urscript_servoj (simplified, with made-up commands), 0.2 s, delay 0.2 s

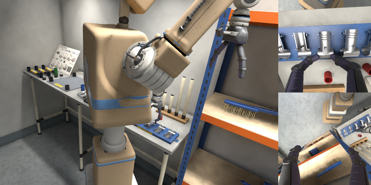R joints 149 11 -121 85 -85 58 60, 364 -189 532, 0 0 -100, 0 100 0, 126, tips 0 -74 146, 0 74 147. L joints 72 28 -109 95 -64 -19 99, 325 226 60, 0 1 -100, -54 84 1, 28, tips 0 24 145, 0 -21 145. Torso joints 688. Base. Camera -172 -676 670, 35 85 -39, 94 -34 10
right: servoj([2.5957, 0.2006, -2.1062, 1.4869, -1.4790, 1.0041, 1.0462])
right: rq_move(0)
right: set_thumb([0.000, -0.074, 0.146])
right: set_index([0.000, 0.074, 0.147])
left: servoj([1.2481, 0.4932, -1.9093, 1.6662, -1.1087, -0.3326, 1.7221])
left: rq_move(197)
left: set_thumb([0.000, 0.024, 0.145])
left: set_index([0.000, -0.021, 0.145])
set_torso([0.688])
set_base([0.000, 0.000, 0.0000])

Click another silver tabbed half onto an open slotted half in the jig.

right: servoj([2.5986, 0.2011, -2.1055, 1.4884, -1.4806, 1.0056, 1.0458])
left: servoj([1.2515, 0.5018, -1.9042, 1.6875, -1.1160, -0.3358, 1.7343])
left: rq_move(227)
